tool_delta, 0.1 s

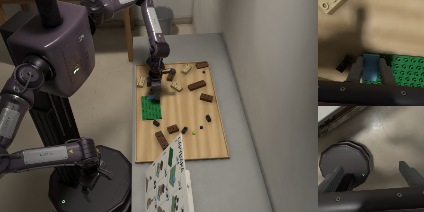R -279 1218 701, 0 100 0, -37 0 -93, 110. L -45 1255 1247, 0 100 0, 8 0 -100, 31. Base. Camera 1286, -2 73 68, 100 3 0

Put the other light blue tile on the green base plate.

R500500500 L500500504500500500469 B500500500
